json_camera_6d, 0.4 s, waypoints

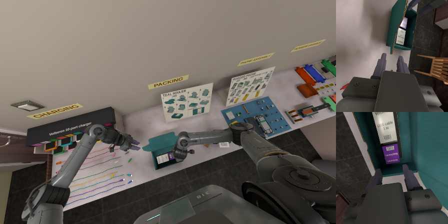R 63 311 824, -3 41 91, -27 -88 38, 55. L -208 233 766, 58 46 67, 26 68 -69, 30. Base. Head -20 69. Camera 1847, 0 -36 -93
{"right": {"position": [0.063, 0.311, 0.824], "rotation": [-0.962, 0.236, -0.136, -0.271, -0.882, 0.385], "gripper": 0.055}, "left": {"position": [-0.208, 0.233, 0.766], "rotation": [0.773, -0.572, -0.273, 0.259, 0.679, -0.687], "gripper": 0.030}, "base": [0.000, 0.000, 0.000], "head": [-0.350, 1.200]}

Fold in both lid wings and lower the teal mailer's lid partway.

{"right": {"position": [0.131, 0.235, 0.792], "rotation": [-0.958, 0.127, -0.259, -0.257, -0.782, 0.567], "gripper": 0.051}, "left": {"position": [-0.208, 0.232, 0.766], "rotation": [0.773, -0.572, -0.274, 0.259, 0.679, -0.687], "gripper": 0.030}, "base": [0.000, 0.000, 0.000], "head": [-0.351, 1.200]}
